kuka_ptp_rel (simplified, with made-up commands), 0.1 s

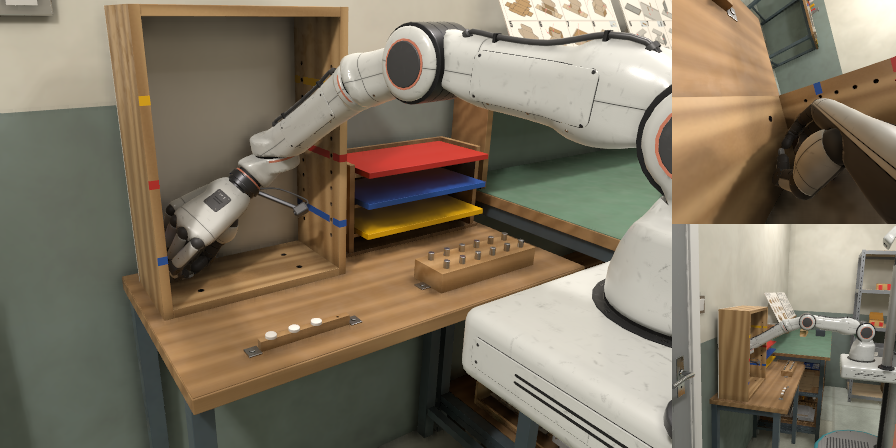R joints -9 77 45 -101 -75 50, 793 298 19, 39 31 -87, -50 86 9, 2, tips 23 49 155, 26 83 157, 9 62 100, -14 58 88, -31 56 81. Torso joints 515. Base. Camera -181 561 480, 80 -49 -35, -52 -85 0

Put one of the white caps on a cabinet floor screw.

GRIP(9.2)
SET_thumb({thumb_x 1.1, thumb_y -2.7, thumb_z -0.2})
SET_index({index_x 0.2, index_y 4.0, index_z -1.0})
